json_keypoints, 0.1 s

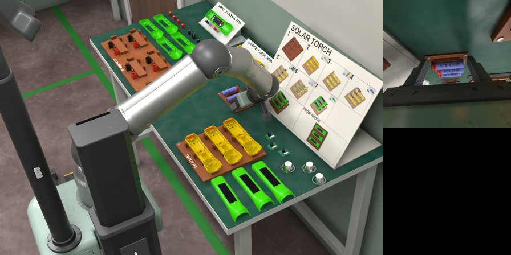R 258 -570 20, 64 1 -77, -1 100 0, 76. Camera -1019 140 1206, 70 -28 -66, -44 -90 -9
{"arm": {"points": [180.8, -570.7, 112.0, 258.2, -617.9, 19.9, 256.9, -521.9, 19.6]}}

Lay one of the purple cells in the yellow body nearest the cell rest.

{"arm": {"points": [180.5, -570.8, 111.9, 257.8, -608.1, 19.8, 256.7, -532.0, 19.5]}}
